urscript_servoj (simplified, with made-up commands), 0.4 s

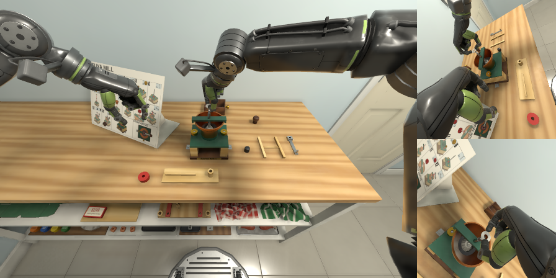R joints 122 19 -110 93 87 -59 63, 536 -1 211, 0 2 -100, 97 26 1, 9, tips 18 30 107, 18 63 108, 6 44 64, -10 42 57, -22 41 52. L joints 103 63 -76 106 115 -77 -18, 430 212 244, 0 -1 -100, -43 90 0, 22, tips 15 -21 125, 15 -73 126, 7 -43 74, -10 -40 66, -21 -39 59. Torso joints 406. Base. Head 0 46. Camera 104 2 497, 70 0 -72, 0 -100 0
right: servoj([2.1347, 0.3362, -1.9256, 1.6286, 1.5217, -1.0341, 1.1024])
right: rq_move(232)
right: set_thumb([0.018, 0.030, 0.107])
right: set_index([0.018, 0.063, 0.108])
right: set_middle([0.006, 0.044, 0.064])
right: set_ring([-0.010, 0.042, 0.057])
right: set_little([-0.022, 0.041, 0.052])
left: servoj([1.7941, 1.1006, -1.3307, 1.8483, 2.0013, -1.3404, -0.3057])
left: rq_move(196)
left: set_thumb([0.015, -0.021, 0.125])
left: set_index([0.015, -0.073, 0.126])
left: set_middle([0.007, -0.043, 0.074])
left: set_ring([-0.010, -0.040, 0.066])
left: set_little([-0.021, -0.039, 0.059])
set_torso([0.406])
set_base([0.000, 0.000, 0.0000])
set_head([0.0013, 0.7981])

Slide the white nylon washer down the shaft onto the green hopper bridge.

right: servoj([2.1205, 0.3344, -1.9347, 1.6407, 1.4958, -1.0228, 1.1248])
right: rq_move(255)
right: set_thumb([0.017, 0.032, 0.105])
right: set_index([0.019, 0.058, 0.106])
right: set_middle([0.006, 0.045, 0.064])
right: set_ring([-0.010, 0.041, 0.058])
right: set_little([-0.021, 0.041, 0.052])
left: set_index([0.015, -0.074, 0.126])
left: set_little([-0.021, -0.039, 0.058])
set_base([0.000, 0.000, -0.0001])
set_head([0.0024, 0.7979])
